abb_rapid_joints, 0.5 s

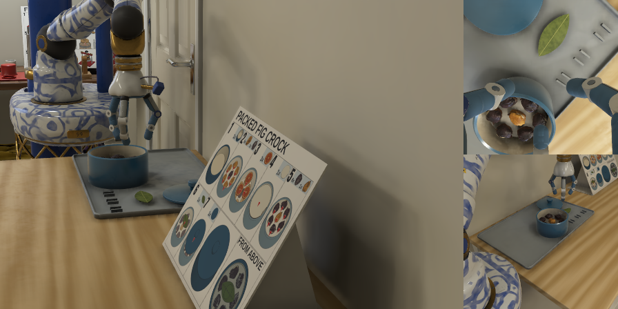R joints -35 58 -50 63 43 74 74, 647 118 940, 3 0 -100, 10 -100 0, 61, tips 0 -39 147, 34 19 147, -33 20 147. Torso joints 526. Base. Camera 2337 -142 1341, -93 27 -25, 28 96 1
MoveAbsJ [-34.9,58.2,-50.2,62.9,42.9,74.4,74.2], vmax, fine, tool0;
g_MoveTo 61.4;
Set_thumb [0.0,-38.8,146.6];
Set_index [33.8,18.9,146.7];
Set_middle [-33.3,19.6,146.7];
Set_torso [526.4];
Set_base [0.0,0.0,0.0];

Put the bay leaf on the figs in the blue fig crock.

MoveAbsJ [-24.3,68.7,-40.6,38.7,38.8,77.4,36.1], vmax, fine, tool0;
Set_thumb [0.0,-38.4,146.6];
Set_index [33.5,19.7,146.6];
Set_middle [-33.6,19.4,146.6];
Set_torso [527.4];
Set_base [0.0,-0.1,0.0];
